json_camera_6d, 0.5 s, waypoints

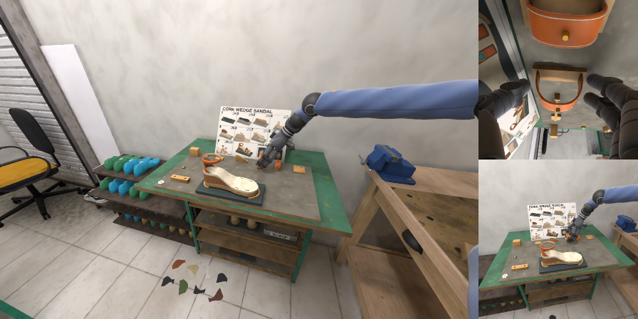R 124 -4 849, -52 65 55, -28 49 -83, 80, tips 0 -52 177, 15 50 178, -15 50 178. Base. Head -9 30. Camera 473, 0 -87 -50
{"arm": {"position": [0.124, -0.004, 0.849], "rotation": [0.806, 0.587, 0.076, -0.275, 0.486, -0.830], "gripper": 0.080, "thumb": [0.000, -0.052, 0.177], "index": [0.015, 0.050, 0.178], "middle": [-0.015, 0.050, 0.178]}, "base": [0.000, 0.000, 0.000], "head": [-0.164, 0.519]}

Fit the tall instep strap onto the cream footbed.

{"arm": {"position": [0.124, -0.003, 0.848], "rotation": [0.807, 0.586, 0.076, -0.275, 0.486, -0.829], "gripper": 0.070, "thumb": [0.000, -0.047, 0.177], "index": [0.015, 0.046, 0.178], "middle": [-0.015, 0.046, 0.178]}, "base": [0.000, 0.000, 0.000], "head": [-0.162, 0.521]}
